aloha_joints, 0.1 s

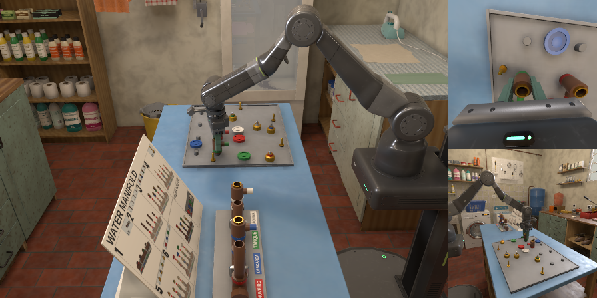R joints 9 58 64 0 59 -21, 662 -164 49, -1 0 -100, 20 -98 0, 34. Torso joints 496. Base. Camera 602 1077 791, 2 -85 -52, -100 -1 -3
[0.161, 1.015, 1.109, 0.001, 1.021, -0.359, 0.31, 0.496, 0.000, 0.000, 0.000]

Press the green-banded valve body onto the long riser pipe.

[0.144, 0.962, 1.117, 0.001, 1.068, -0.341, 0.22, 0.496, 0.000, 0.000, 0.000]
